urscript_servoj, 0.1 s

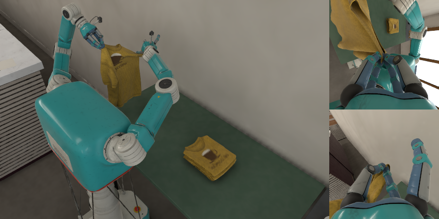R joints 107 7 -77 54 -122 20 12, 592 259 1162, 57 79 -23, 35 -48 -81, 0, tips 0 -5 124, 75 0 122, 0 3 127, -76 0 121. L joints 60 73 13 115 129 -100 -151, 305 271 1257, 22 -71 -67, 61 -44 66, 0, tips 0 5 124, 9 0 126, 0 -8 126, -5 0 124. Torso joints 406. Base. Camera -302 -843 1929, 51 55 -67, 73 -68 -1
servoj([1.8628, 0.1227, -1.3414, 0.9438, -2.1279, 0.3413, 0.2041]) # right
rq_move(255) # right
set_thumb([0.000, -0.005, 0.124]) # right
set_index([0.075, 0.000, 0.122]) # right
set_middle([0.000, 0.003, 0.127]) # right
set_ring([-0.076, 0.000, 0.121]) # right
servoj([1.0406, 1.2773, 0.2353, 2.0131, 2.2589, -1.7534, -2.6368]) # left
rq_move(255) # left
set_thumb([0.000, 0.005, 0.124]) # left
set_index([0.009, 0.000, 0.126]) # left
set_middle([0.000, -0.008, 0.126]) # left
set_ring([-0.005, 0.000, 0.124]) # left
set_torso([0.406])
set_base([0.000, 0.000, 0.0000])

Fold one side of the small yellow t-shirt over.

servoj([1.8611, 0.1216, -1.3420, 0.9407, -2.1360, 0.3391, 0.2038]) # right
set_thumb([0.000, 0.022, 0.103]) # right
set_index([0.076, 0.000, 0.122]) # right
set_middle([0.000, -0.039, 0.090]) # right
set_ring([-0.076, 0.000, 0.122]) # right
servoj([1.0433, 1.2786, 0.2350, 2.0123, 2.2604, -1.7528, -2.6359]) # left
set_thumb([0.000, -0.023, 0.102]) # left
set_index([-0.031, 0.000, 0.089]) # left
set_middle([0.000, 0.032, 0.090]) # left
set_ring([0.030, 0.000, 0.090]) # left
set_base([0.000, 0.000, 0.0005])
